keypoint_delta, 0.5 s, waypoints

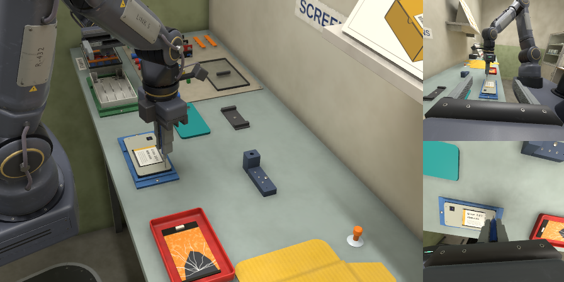R -91 563 782, 0 100 0, 60 0 -80, 12. L -237 477 1053, 37 0 -93, -93 0 -37, 94. Base. Camera 640, 1 58 82, 100 -1 0

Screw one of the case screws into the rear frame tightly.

R499502500530499492472499508 L500500500 B500500500
